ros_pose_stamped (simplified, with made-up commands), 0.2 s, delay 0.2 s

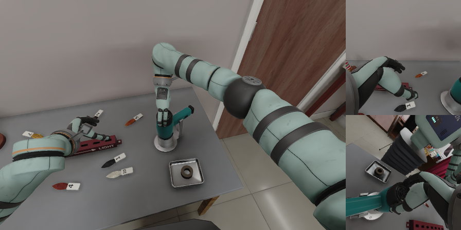R 502 -50 179, 0 0 -100, -96 27 0, 57, tips 13 4 105, 18 73 105, 3 72 105. L 442 153 225, 34 -54 -77, -85 -53 0, 63, tips 13 -1 105, 18 -77 106, 3 -77 105. Base. Camera 119 -12 643, 64 -11 -76, -16 -99 1
right_pose: {position: {x: 0.5017, y: -0.0503, z: 0.1790}, orientation: {x: 0.605, y: -0.796, z: 0.000, w: 0.002}}
right_gripper: {position: 0.0566}
right_thumb: {thumb_x: 0.0129, thumb_y: 0.0037, thumb_z: 0.1048}
right_index: {index_x: 0.0177, index_y: 0.0733, index_z: 0.1054}
right_middle: {middle_x: 0.0030, middle_y: 0.0725, middle_z: 0.1054}
left_pose: {position: {x: 0.4422, y: 0.1534, z: 0.2252}, orientation: {x: 0.823, y: -0.453, z: 0.299, w: 0.165}}
left_gripper: {position: 0.0631}
left_thumb: {thumb_x: 0.0127, thumb_y: -0.0012, thumb_z: 0.1048}
left_index: {index_x: 0.0177, index_y: -0.0767, index_z: 0.1056}
left_middle: {middle_x: 0.0032, middle_y: -0.0772, middle_z: 0.1052}
base: {forward: 0.0000, left: 0.0000, turn_left: 0.000}

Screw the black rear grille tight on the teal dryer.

right_pose: {position: {x: 0.5020, y: -0.0501, z: 0.1784}, orientation: {x: 0.566, y: -0.824, z: 0.000, w: 0.003}}
right_gripper: {position: 0.0367}
right_thumb: {thumb_x: 0.0151, thumb_y: 0.0430, thumb_z: 0.0957}
right_index: {index_x: 0.0169, index_y: 0.0468, index_z: 0.1014}
right_middle: {middle_x: 0.0041, middle_y: 0.0578, middle_z: 0.1025}
left_pose: {position: {x: 0.4422, y: 0.1537, z: 0.2251}, orientation: {x: 0.823, y: -0.453, z: 0.299, w: 0.165}}
left_gripper: {position: 0.0632}
left_thumb: {thumb_x: 0.0125, thumb_y: -0.0014, thumb_z: 0.1049}
left_index: {index_x: 0.0177, index_y: -0.0769, index_z: 0.1055}
left_middle: {middle_x: 0.0031, middle_y: -0.0773, middle_z: 0.1052}
